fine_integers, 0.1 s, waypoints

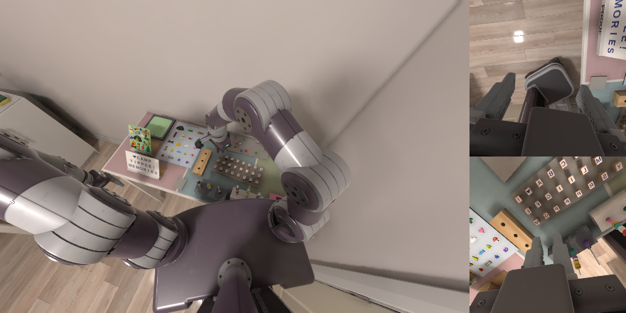R 405 -5 206, 0 1 -100, -82 -57 -1, 18. L 263 445 235, 0 1 -100, 74 -68 0, 94. Base. Camera 7 -8 856, 49 -8 -87, -15 -99 0
40498,-493,20605,-27806,14473,1,1812,26254,44532,23490,-28729,-12620,-106,9400,0,0,0

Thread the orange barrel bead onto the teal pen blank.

47178,-4711,19542,-27891,14503,-159,1812,26272,44529,23483,-28725,-12620,-92,9400,7,-51,8
